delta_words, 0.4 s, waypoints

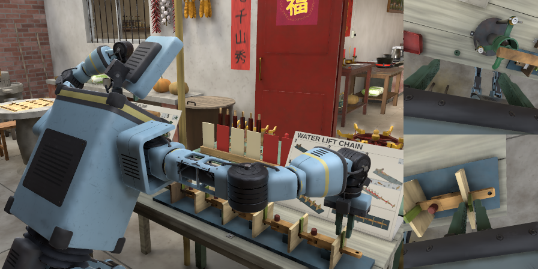R 391 553 870, 0 100 1, 78 0 -63, 17. L -341 281 1561, 0 100 0, 77 0 -64, 110. Base. Camera 648, -1 29 96, 100 2 0

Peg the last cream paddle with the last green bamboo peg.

R up 7 open 4 L right 0 B500500500
